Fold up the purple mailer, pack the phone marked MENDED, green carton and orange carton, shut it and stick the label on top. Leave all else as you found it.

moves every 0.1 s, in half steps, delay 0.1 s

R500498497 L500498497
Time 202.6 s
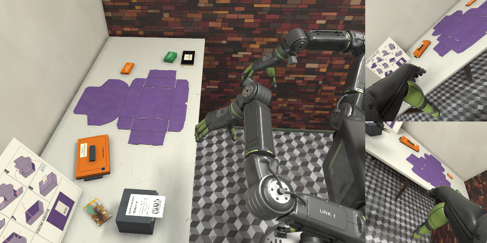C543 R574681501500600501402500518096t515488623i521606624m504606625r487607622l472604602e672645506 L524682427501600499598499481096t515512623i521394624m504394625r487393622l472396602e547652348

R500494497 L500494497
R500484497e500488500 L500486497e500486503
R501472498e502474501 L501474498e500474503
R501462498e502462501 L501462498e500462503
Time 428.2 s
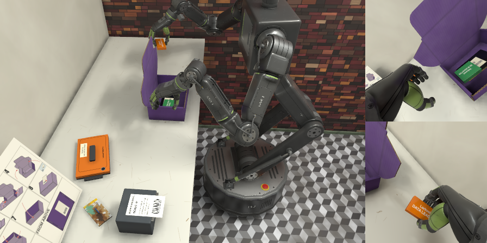C543 R468691610492600498404492473041t515513624i521569625m504568625r487567622l472590609e542690653 L480690480491600502596509473052t515487624i521420625m504420625r487420622l473417609e553698449

R537496502
R513498500500496500500
hold
hold
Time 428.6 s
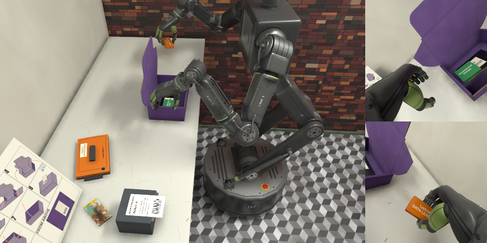C543 R475690611491600497407491466041t515513624i521569625m504568625r487567622l472590609e549690658 L480690480491600502596509473052t515487624i521420625m504420625r487420622l473417609e552698449

hold
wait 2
R503500500
hold
hold
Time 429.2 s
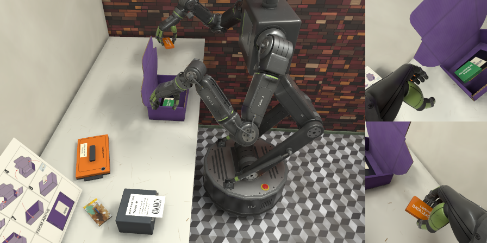C543 R475690611491600497406491466041t515513624i521569625m504568625r487567622l472590609e549690658 L480690480491600502596509473052t515487624i521420625m504420625r487420622l473417609e552698449

hold
B498503498
B490511493
B480522487
R509492492 B471532481
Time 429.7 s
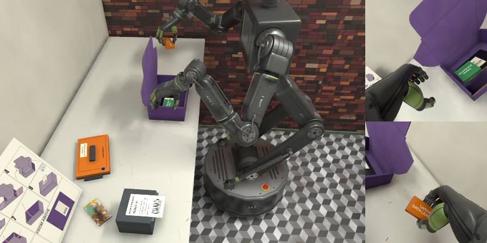C543 R476691611492600497406491467041t515513624i521569625m504568625r487567622l472590609e552690656 L480690480492600502596508472052t515487624i521420625m504420625r487420622l473417609e553698447

B465539476
B463543474
B464542474
B467538477
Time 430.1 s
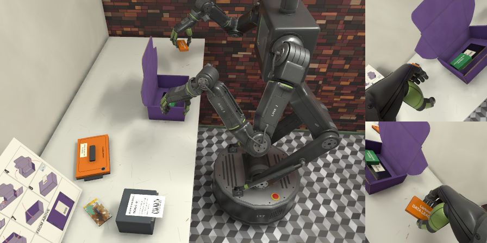C543 R497690601491600498404491473041t515513624i521569625m504568625r487567622l472590609e574690643 L492689471491600503593509465052t515487624i521420625m504420625r487420622l473417609e562698434

B473530482
B483520488
B493508494
hold
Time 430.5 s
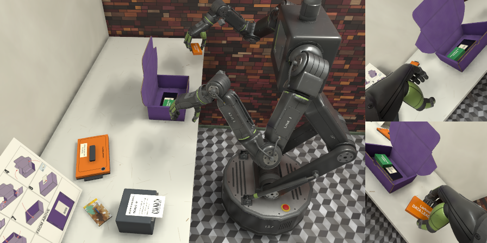C543 R513690592491600499403490479041t515513624i521569625m504568625r487567622l472590609e592690630 L500689462491600504591510460052t515487624i521420625m504420625r487420622l473417609e567698422

Rt498515499r501496499
hold
R504496495500500500500
R505494494
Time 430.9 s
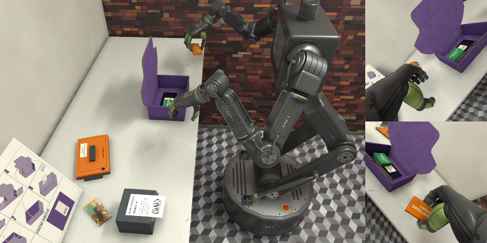C543 R512691594491600498403491479041t514512624i521568625m504568625r488567622l472590609e592690630 L498690464492600503591509460052t515487624i521420625m504420625r487420622l473417609e567698423

hold
hold
hold
hold
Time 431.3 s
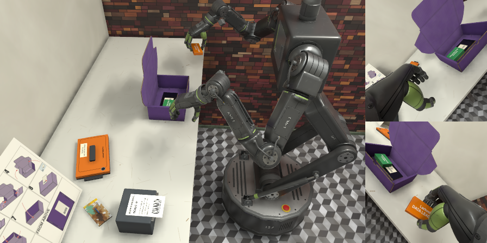C543 R512690593491600498403491479041t514512625i521568625m504568625r488567622l472590609e592690630 L499690463492600503591509460052t515487624i521420625m504420625r487420622l473417609e567698422

R491500479500504500500
R479502454500508497500
R465506429500512497500t500515498i500494499m500497499
R455508410501514496500
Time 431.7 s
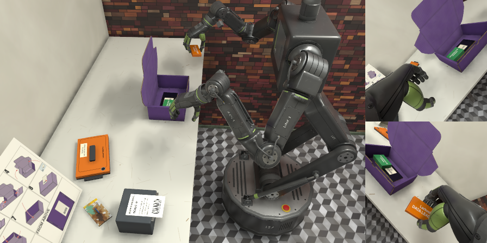C543 R510691589492600498402492482041t514512625i521568625m504568625r488567622l472590609e587691627 L499690464492600503591509460052t515487624i521420625m504420625r487420622l473417609e567698422

R452508402501516496500
R452506402500516497500
R453508403500516497500
R453508403500516497500
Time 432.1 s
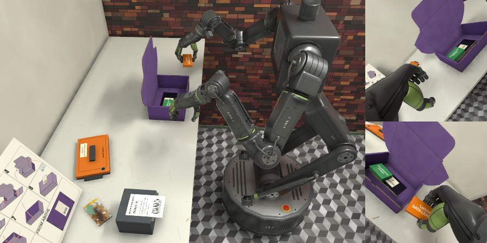C543 R499694569496600499400495493041t514513624i521569626m504568625r488567622l472590609e569693612 L499690464492600503591509460052t515487624i521420625m504420625r487420622l473417609e567698422

R452508405500516497500
R454508406500516494500e443480421
R462506424500512497500e453470447
R474504447500508500500e466470472
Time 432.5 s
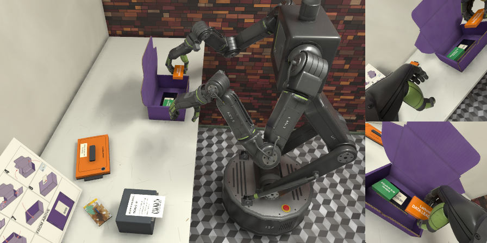C543 R488696547499600500400499506041t514513624i521569626m504568625r488567622l472590609e555690593 L499690463492600503591509460052t515487624i521420625m504420625r487420622l473417609e567698422

R489502475500504500500e483482489
hold
hold
hold
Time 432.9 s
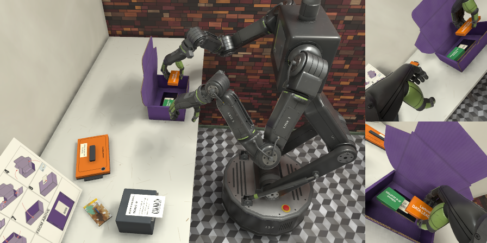C543 R484697540500600501400500510041t514513624i521569626m504568625r488567622l472590609e551686590 L499690463492600503591509460052t515487624i521420625m504420625r487420622l473417609e567698422

hold
Rt501515498i500493498
R500498503
hold
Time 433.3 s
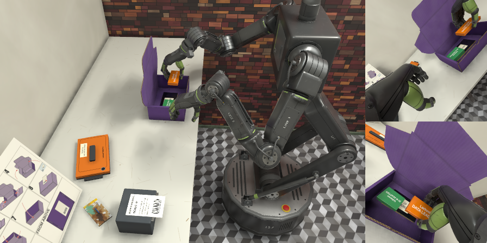C543 R484697540500600500400500510041t515513624i521569625m504568625r488567622l472590609e551686590 L499690463492600503591509460052t515487624i521420625m504420625r487420622l473417609e567698422

hold
hold
R492516504498500499500e499496510
R482536506e500494518
R485550506e508506515
